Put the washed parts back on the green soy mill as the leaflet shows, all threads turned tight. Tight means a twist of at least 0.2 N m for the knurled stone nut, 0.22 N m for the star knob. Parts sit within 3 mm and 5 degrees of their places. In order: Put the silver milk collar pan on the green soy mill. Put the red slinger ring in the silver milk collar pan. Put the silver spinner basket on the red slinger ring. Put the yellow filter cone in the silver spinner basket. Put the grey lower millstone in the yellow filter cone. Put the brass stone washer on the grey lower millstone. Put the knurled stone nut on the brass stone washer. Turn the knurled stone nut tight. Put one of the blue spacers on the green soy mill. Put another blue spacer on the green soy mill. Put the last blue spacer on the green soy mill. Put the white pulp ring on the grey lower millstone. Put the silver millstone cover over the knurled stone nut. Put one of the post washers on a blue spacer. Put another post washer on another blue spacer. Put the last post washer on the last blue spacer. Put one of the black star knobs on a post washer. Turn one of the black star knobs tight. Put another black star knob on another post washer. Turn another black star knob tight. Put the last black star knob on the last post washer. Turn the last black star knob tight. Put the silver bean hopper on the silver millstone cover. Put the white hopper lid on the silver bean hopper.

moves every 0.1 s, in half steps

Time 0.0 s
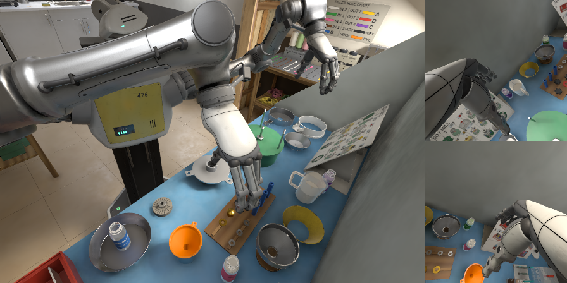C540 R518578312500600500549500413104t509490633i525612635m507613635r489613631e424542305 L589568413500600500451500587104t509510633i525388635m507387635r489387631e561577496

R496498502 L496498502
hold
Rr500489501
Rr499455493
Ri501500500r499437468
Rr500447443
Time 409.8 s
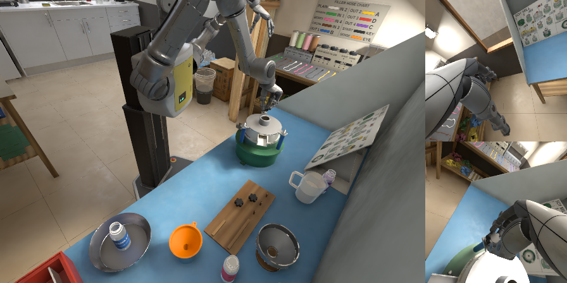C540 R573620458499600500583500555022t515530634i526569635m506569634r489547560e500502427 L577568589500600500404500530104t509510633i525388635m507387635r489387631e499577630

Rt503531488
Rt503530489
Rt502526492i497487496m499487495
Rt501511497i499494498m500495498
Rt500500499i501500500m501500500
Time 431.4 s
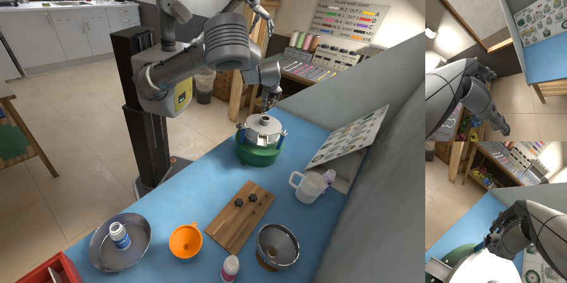C540 R573620458499600499566501575023t515531633i527569635m506570635r489546560e511532373 L577568589500600500404500530104t509510633i525388635m507387635r489387631e499577630

R497500494500584498500t502529489
R499500494500594498500t502528490e526512521
R498500496500602498500t502528490
R498500496498608498500t502528490e535472588
R496500496498612500500t502528489
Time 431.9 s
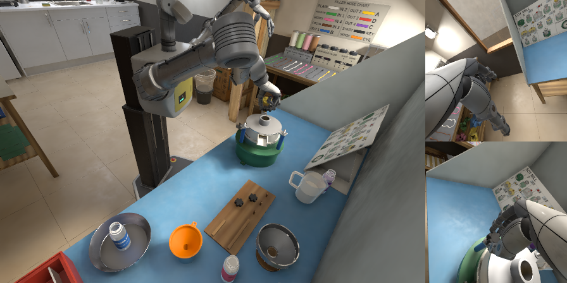C540 R573620457499600501600501496023t515531633i527569635m506570635r489546560e517531382 L577568589500600500404500530104t509510633i525388635m507387635r489387631e499577630

R496500496498612500500t502529489e529466620
R497498494498610500500t502529489
R496498496498610500500t502529489e524486615
R496500496498610502500t502529489
R494498495498600502500t502530489m500486494
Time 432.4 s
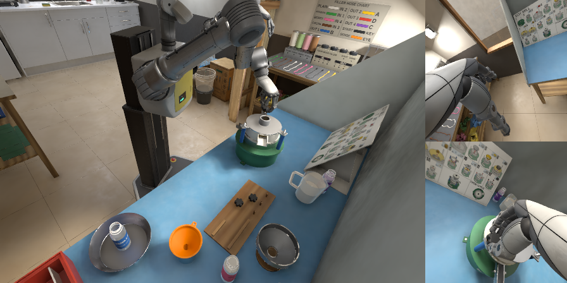C540 R573620457500600501546501411023t515530633i527568635m506569635r489546560e524526411 L577568589500600500404500530104t509510633i525388635m507387635r489387631e499577630

R494498497498578500500t502530489
R494498497498554500500t502530489
R494498497500526500500t502530489
Rt502530489
Rt502530489
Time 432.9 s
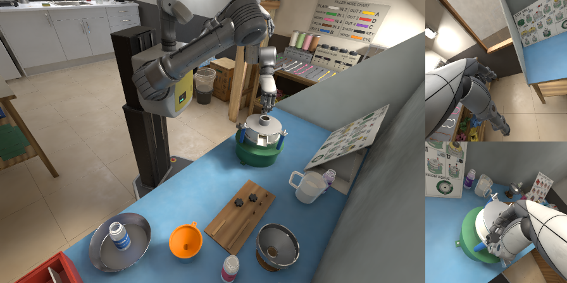C540 R573620457500600501504501400023t515530634i527568635m507569635r489546560e526528419 L578568589500600500404500530104t509510633i525388635m507387635r489387631e499577630

Rt502530489
Rt501519495i498490497m499492497
Rt500503500i500498500m500498500
Rt500499500i500501500m500501500
hold
Rt500500499i500501499m500501499
Ri500501500
Rt500497500i500504500m500504500
R498500498500498500500t499493500i499509500m500507500r500498504
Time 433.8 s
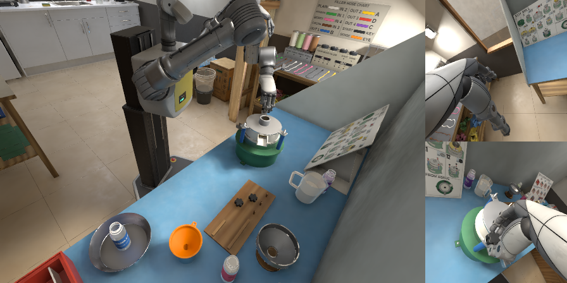C540 R573620457500600500505500400029t515526633i527572635m507572635r489546560e526528419 L577568589500600500404500530104t509510633i525388635m507387635r489387631e499577630

Rt499493500r500499506
Rt499497500m500504500r500499506
R498498500500492500500t500500501r500499506
R498498500500470500500t500502501r500499505
R498498498500444500500r500499504e489488471
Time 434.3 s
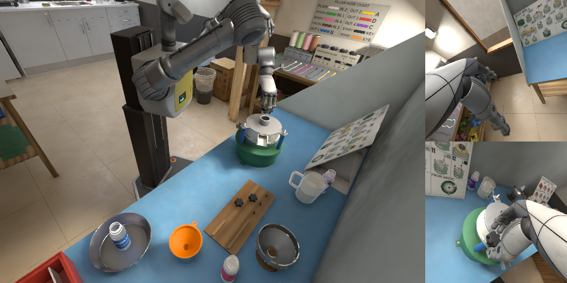C540 R573621457500600500515500401042t514521634i526579635m507579635r489544569e526528418 L578568589500600500404500530104t509510633i525388635m507387635r489387631e499577630

R498498498500416500500t500501500
R498498498502398500500
R496498498502390500500e480504401
R496498498502388498500
R498498502502388498500e476528385
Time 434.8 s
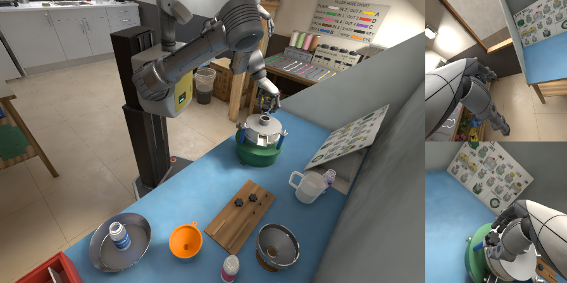C540 R573620457499600499588500453041t514522634i526580635m507579635r489543571e521527396 L577568589500600500404500530104t509510633i525388635m507387635r489387631e499577630

R498500500502390500500
R496500500502390500500e471538394
R496498498504390500500
R496498498504392502500e470510446
R498498498502400500500e472468499
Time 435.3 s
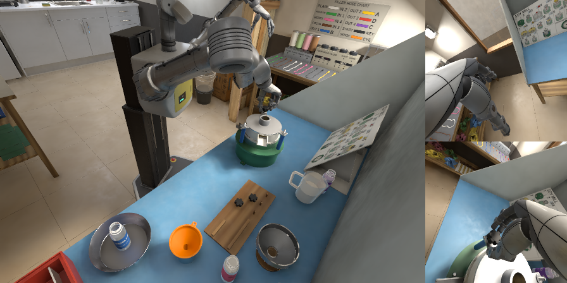C540 R573621457499600498586502551041t514522634i526580635m507579635r489543571e512534373 L577568589500600500404500530104t509510633i525388635m507387635r489387631e499578630

R500496500504424498500
R502494500504444498500e497474524
R502496500502452498500e516536482
R498498498500450500500e532592447
R497500494500438502500e543628440
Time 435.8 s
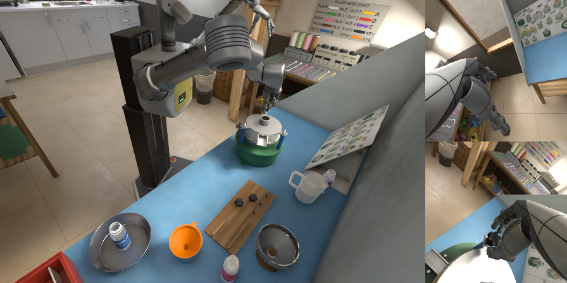C540 R573621458500600499543500590041t514522634i526580635m507579635r489543571e513536371 L577568589500600500404500530104t509510633i525388635m507387635r489387631e499578630

R496498496500420500500
R496498500500408500500
R496498504500398502500e564592537
R496498502500392502500
R496500500498388502500e565552585
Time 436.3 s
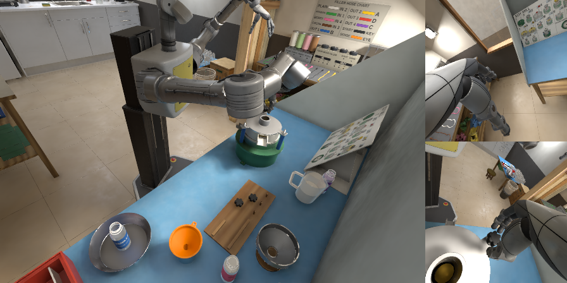C540 R573620457501600500459500591041t514522634i526580635m507579635r489543571e528564372 L577568589500600500404500529104t509510633i525388635m507387635r489387631e499578630

R496500498498396500500
R498498498498418500500
R498500498498446502500t501503500i499498501m499498501
R496500498496474502500t501506500i499496501m499496501e512498534
R496500498496492500500i500495500m500495500
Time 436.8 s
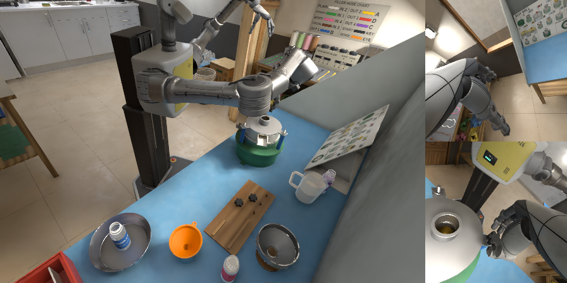C540 R573621457499600501412499548036t514525634i525578636m507577636r489543571e537570387 L578568589500600500404500530104t509510633i525388635m507387635r489387631e499578630

R498498498t501505500i500493500m500494500
Rt500501500i500493500m500494500
Rt500499500i500494500m500495500
Rm500500499
Rt501511497i499494498m500495497r500500499
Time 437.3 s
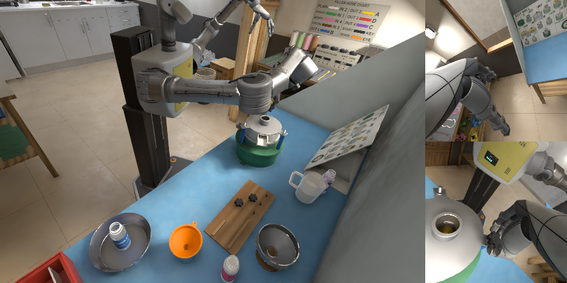C540 R573620457500600500412500547028t515527634i526570636m507572636r489543571e537569387 L577568589500600500404500530104t509510633i525388635m507387635r489387631e499578630

Rt502524493i498489496m499489495r500500497
Rt503527491i498487495m499487495
R496498498500510500500t502522493i498488496m500489496r500500497
R496498498500530498500t502522493i498487496m500489496r500500497
R498498498500556498500t502525492i498486496m500487496r500500497
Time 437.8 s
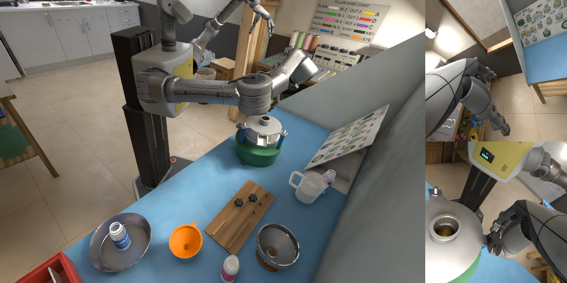C540 R573621457500600500417500556024t515530634i526570635m507571635r489543567e536569385 L578568589500600500404500530104t509510633i525388635m507387635r489387631e499578630

R498498498500584500500t502527491i498485495m499486495r500500497e463480434
R498498498500604500500t502530489i498483494m499485494r500501497
R498498496500610498500t502530489r500501497e440448425
R498498496502608498500t502530489r500501497
R500498496502602498500t502530489r500501498e441412470
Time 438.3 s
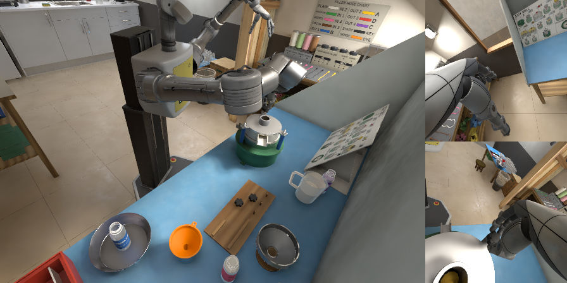C540 R573621458499600498494501600023t515531634i527569635m506570635r489544562e522557367 L577568589500600500404500530104t509510633i525388635m507387635r489387631e499578630

R500500496502594498500t502530489
R500498496500582498500t502530489r500502499
R498498496500568498500t502530489
R499498494500562498500t502530489e480446522
R497500494500566498500t502530489
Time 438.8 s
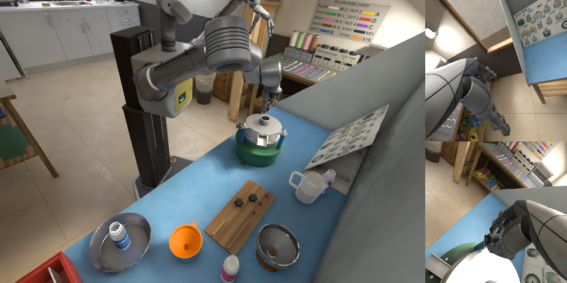C540 R573621458499600499562502578023t515531634i527569635m506570635r489547560e512533372 L577568589500600500404500530104t509510633i525388635m507387635r489387631e499577630

R497500494500578498500t502530489
R496498496502590498500t502529489
R498498496500600498500t502529489i496483494m500484493e530498543
R498498496500606498500t502529489
R498498496498610498500t502529489e535464600
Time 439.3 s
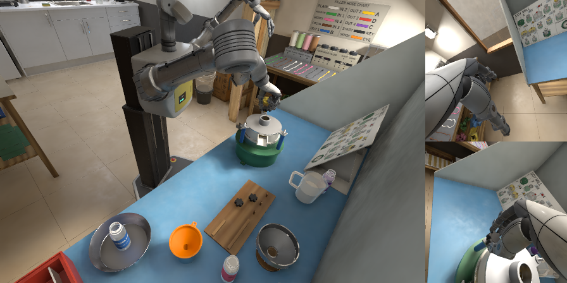C540 R573621457499600501600501504023t515531634i527570635m507570635r489547560e517535378 L577568589500600500404500530104t509510633i525388635m507387635r489387631e499578630

R498498496498612500500t502529489m499485494
R496498496498610500500t502530489e529468620
R496498496498610500500t502530489
R496498496498610500500t502530489
R496498496498606500500t502531488e520504595
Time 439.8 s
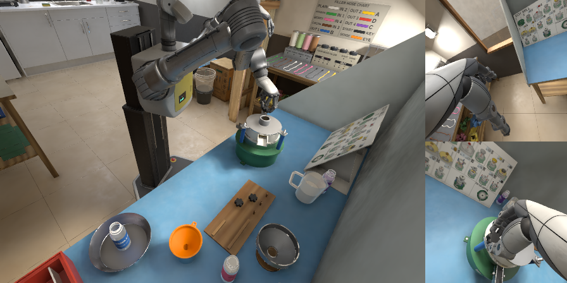C540 R573621457500600501553501415023t515530634i526569635m507570635r489547560e525528407 L577568589500600500404500530104t509510633i525388635m507387635r489387631e499577630

R494498495498588500500t502531488
R494498497498566500500t502531488
R496498498500536500500t502531488
Rt502531488
Rt502531488
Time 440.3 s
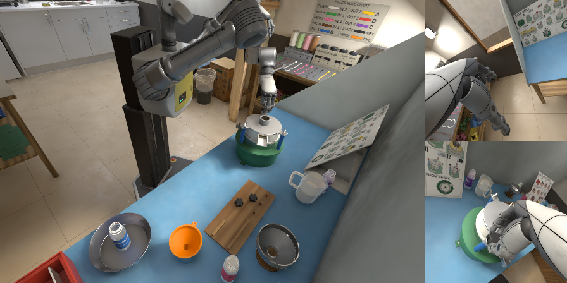C540 R573621457500600501504501400023t515530634i526569635m507570635r489547560e527530417 L578568589500600500404500530104t509510633i525388635m507387635r489387631e499577630

Rt502531488
Rt501525491i498488496m499489495
Rt500510498i499495499m500496499
Rt500499500i500501500m501500500
R496498498m500501500
Ri500501500
Rt500500499i500501500m500501500
Rt500499500i500503500m500503500
Rt499495500i500506500m500506500r500499503
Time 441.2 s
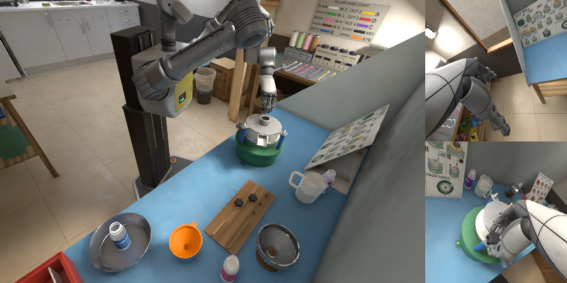C540 R573621457500600500505500400030t515526634i526572635m507573635r489547560e527530417 L577568589500600500404500530104t509510633i525388635m507387635r489387631e499577630

Rt499493500i499507500m500507500r500498506
R496498498500500500500r500497507
Rt500498500r500498507
R498498500t500501500i500501500
R498498500500498500500r500500503
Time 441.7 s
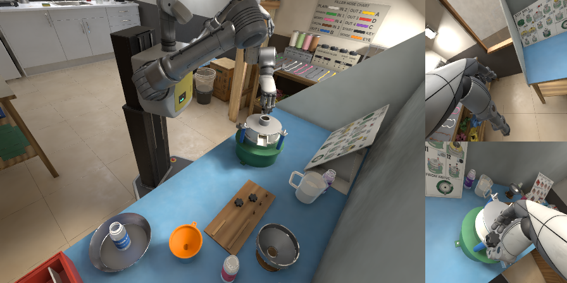C540 R573621457500600500505500400041t514521634i526579635m507579635r489543570e527530417 L577568589500600500404500530104t509510633i525388635m507387635r489387631e499577630

R498500500500478500500
R498500498500454500500
R498498496500428500500
R498498498500404500500e483492432
R498498498502392500500
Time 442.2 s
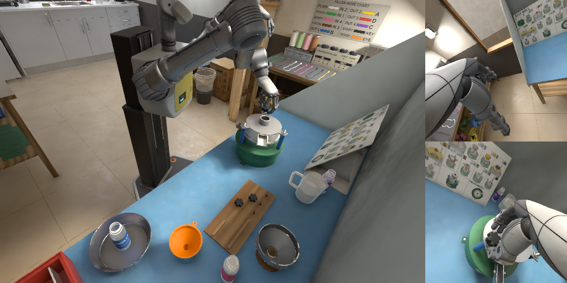C540 R573621457499600499563500422041t514522634i526579635m507579635r489544571e525528408 L577568589500600500404500530104t509510633i525388635m507387635r489387631e499577630

R498498500502390500500e479512395
R498498500502390498500
R496498500502388498500e472534384
R496500498502390500500
R496498498502390500500e468536406
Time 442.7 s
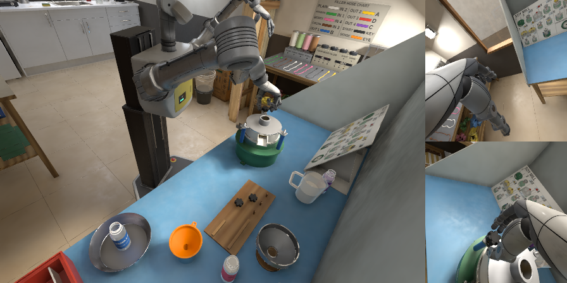C540 R573621457499600499599501515041t514522634i526579635m507579635r489544571e518534379 L577568589500600500404500530104t509510633i525388635m507387635r489387631e499578630

R498498498504392500500
R496500498504394502500e471486475
R498498498502410500500e476454518
R502492500504432498500e491468523
R504494500502444498500e511526489
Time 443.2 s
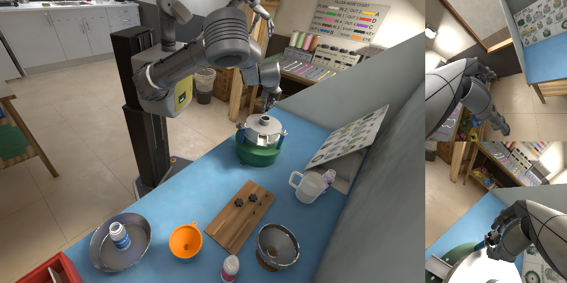C540 R573621458500600499556501583041t514522634i526579635m507579635r489544571e511530374 L577568589500600500404500530104t509510633i525388635m507387635r489387631e499578630

R500498500502446500500e531586457
R496502496500432502500e546640445
R497500494500414500500e554646468
R496498498500402500500
R496496502500394502500
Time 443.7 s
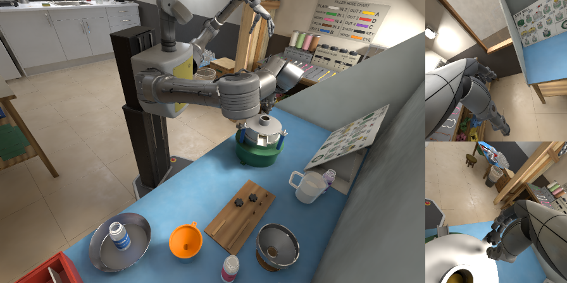C540 R573621457501600500484501599041t514522634i526579635m507579635r489544571e522560366 L578568589500600500404500530104t509510633i525388635m507387635r489387631e499578630

R496498502500390502500e569568574
R496500500500388502500
R496500498498400500500e553524590
R498500498496424500500
R498498498496452500500t500503500i500497500m500497500e522492555
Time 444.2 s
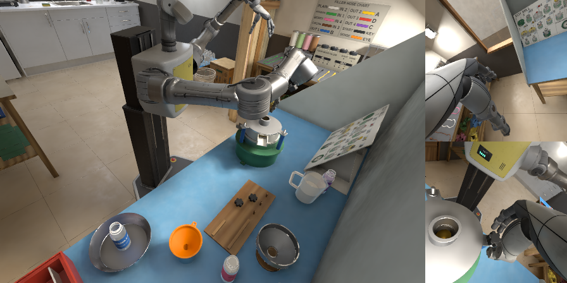C540 R573621457500600501415499552041t514522634i526579635m507579635r489544571e536571384 L578568589500600500404500530104t509510633i525388635m507387635r489387631e499578630

R498498498496478500500t501504500i500495500m500495500
Rt501504500i500495500
R496500498498500500500t501504500i500495500m500495500
Ri500495500m500495500
Rt500503500i500495500m500495500
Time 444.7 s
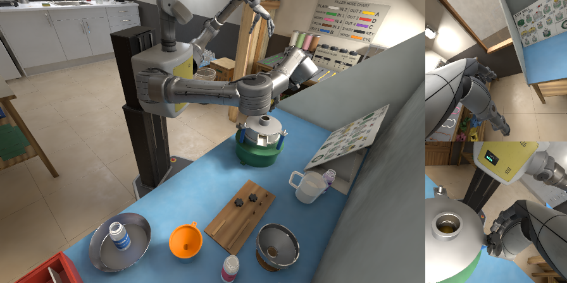C540 R573621457500600500412500547028t515527634i526571636m507572636r489544571e537570387 L577568589500600500404500530104t509510633i525388635m507387635r489387631e499578630

Rt501503500i500495500m499500500
Rt500505499i499497499m499497499
Rt501518495i498492497m499491496r500500498
Rt503529490i498487495m500485494r500500497
R498498498500512500500t503530489i498485495m500485494r500500497
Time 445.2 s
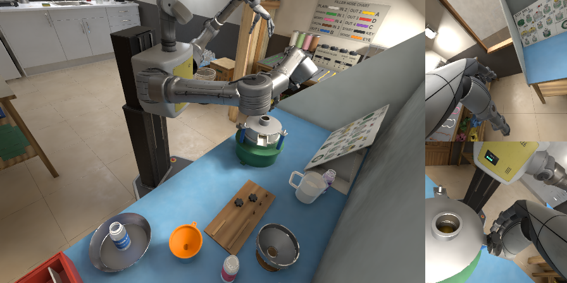C540 R573621457500600500412500548024t515530633i526569635m507570635r489544569e537570387 L578568589500600500404500530104t509510633i525388635m507387635r489387631e499578630

R498498498500534500500t503530489i498484495m499485494r500500497
R498498498500564500500t502530490r500500497e475484451
R498498498500590498500t502529490r500500497
R498498498500606498500t502529489i497483494m500485494r500501497e446464420
R498498496502612498500t502529489r500501497
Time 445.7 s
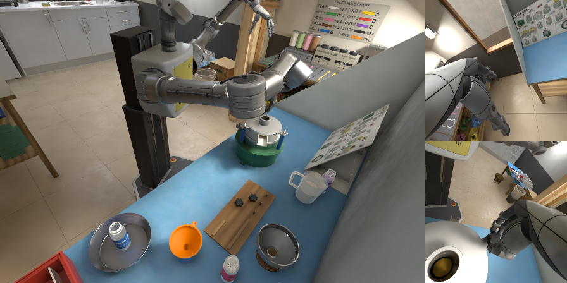C540 R573621458500600498468502595023t515531634i526570635m506570635r489544564e528564373 L577568589500600500404500530104t509510633i525388635m507387635r489387631e499578630

R500498496502608498500t502529489r500501497e439432445
R500500496502600498500t502529489e442404476
R500500496502592498500t502529489r500501498
R500498496502576498500t502529489e456388532
R500498496502564498500t501529489r499502499
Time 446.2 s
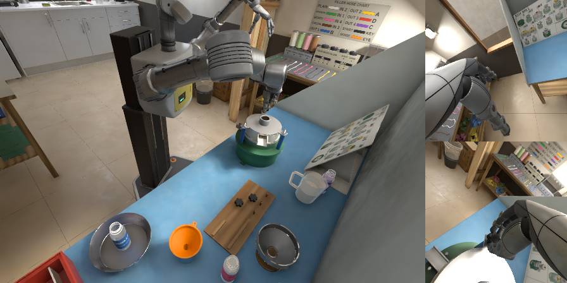C540 R573621458499600500549501587023t515531634i526570635m506570635r489546561e514539369 L577568589500600500404500530104t509510633i525388635m507387635r489387631e499578630

R499498494500558498500t501529489e475418550
R497500494498560500500t501529489
R497500494500576500500t501528489
R499500494500592498500t501528489e522524502
R499500494500602498500t501528489
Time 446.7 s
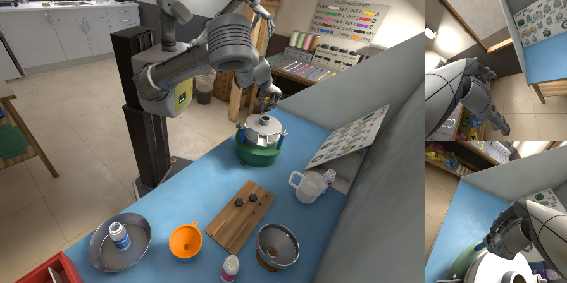C540 R573621458499600500594501534023t515531633i526570635m506570635r488547560e513533374 L577568589500600500404500530104t509510633i525388635m507387635r489387631e499577630

R498498496500608498500t501528489e534480576
R498498496498612500500t501528490
R496498496498612500500t501528489e532464618
R497498494498610500500t500529489
R497498494498610500500t500529489e522484617
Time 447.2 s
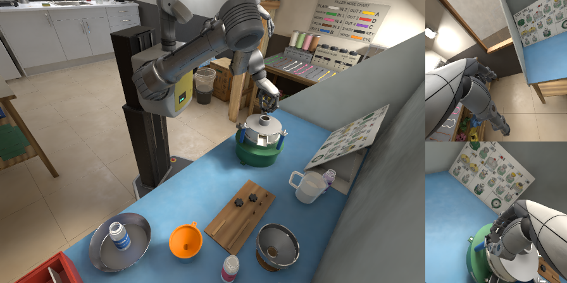C540 R573621457500600501577501436023t515530633i525569635m506569635r488547560e521526398 L578568589500600500404500529104t509510633i525388635m507387635r489387631e499577630

R496498496498610500500t500530489
R494498495498606500500t500530489i498484495
R494498497498588502500t500530489
R494498497498564502500t500530489i498485495e514512554
R494498497500536500500t500530489
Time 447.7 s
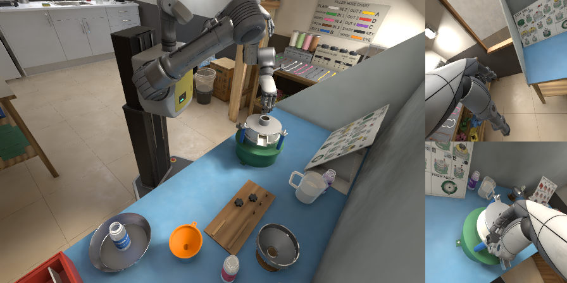C540 R573621457500600500507500400023t515530634i526568635m506569635r488547560e525527419 L578568589500600500404500530104t509510633i525388635m507387635r489387631e499577630

R494498497500512500500t500530489
Rt500530489
Rt500530489
Rt500524492i497488496m500489496
Rt500510498i499495499m500496499
Rt500499500i501500500m499500500
Ri500501500m499500500
